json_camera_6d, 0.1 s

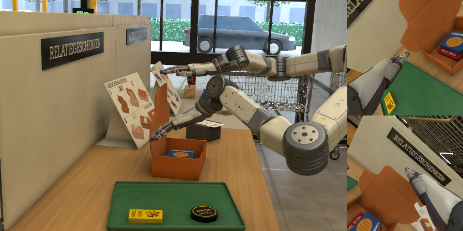R 40 -87 1598, -50 85 17, -86 -48 -14, 29, tips 56 104 74, 27 144 97, 4 153 102, -18 145 98, -40 123 85. L 30 97 1353, -8 97 24, 93 16 -34, 32, tips 66 -97 77, 27 -141 100, 4 -147 108, -17 -139 103, -37 -118 91. Base. Camera 538, 3 -98 -22
{"right": {"position": [0.040, -0.087, 1.598], "rotation": [0.040, 0.219, -0.975, -0.865, -0.481, -0.144], "gripper": 0.029, "thumb": [0.056, 0.104, 0.074], "index": [0.027, 0.144, 0.097], "middle": [0.004, 0.153, 0.102], "ring": [-0.018, 0.145, 0.098], "little": [-0.040, 0.123, 0.085]}, "left": {"position": [0.030, 0.097, 1.353], "rotation": [0.367, -0.191, 0.910, 0.926, 0.163, -0.340], "gripper": 0.032, "thumb": [0.066, -0.097, 0.077], "index": [0.027, -0.141, 0.100], "middle": [0.004, -0.147, 0.108], "ring": [-0.017, -0.139, 0.103], "little": [-0.037, -0.118, 0.091]}, "base": [0.000, 0.000, 0.000]}

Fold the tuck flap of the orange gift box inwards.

{"right": {"position": [0.040, -0.087, 1.598], "rotation": [0.040, 0.219, -0.975, -0.865, -0.481, -0.144], "gripper": 0.030, "thumb": [0.056, 0.105, 0.074], "index": [0.027, 0.144, 0.097], "middle": [0.004, 0.153, 0.102], "ring": [-0.018, 0.145, 0.097], "little": [-0.040, 0.123, 0.085]}, "left": {"position": [0.030, 0.097, 1.353], "rotation": [0.368, -0.191, 0.910, 0.926, 0.163, -0.340], "gripper": 0.028, "thumb": [0.055, -0.104, 0.074], "index": [0.027, -0.144, 0.096], "middle": [0.004, -0.152, 0.103], "ring": [-0.018, -0.145, 0.097], "little": [-0.040, -0.120, 0.088]}, "base": [0.000, 0.000, 0.000]}
